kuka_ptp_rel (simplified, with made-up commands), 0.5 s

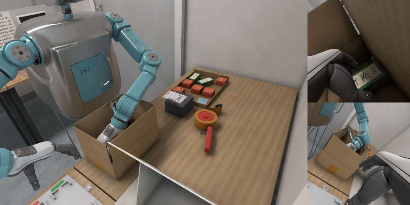R joints 28 70 -11 90 118 -89 -73, 404 -390 204, 1 19 -98, 14 97 19, 96, tips 15 -12 123, 21 106 124, 4 106 125. L joints 67 -5 -92 72 86 -49 -21, 336 -177 35, -21 1 -98, 6 100 0, 54, tips 15 -12 124, 21 -81 125, 4 -81 126. Torso joints 325. Base. Camera 842 -489 645, -50 65 -57, 82 57 -6

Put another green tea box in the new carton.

L: PTP_REL {A1 9.87, A2 1.99, A3 5.55, A4 10.96, A5 1.99, A6 -7.39, A7 10.89}
L: GRIP(54.1)
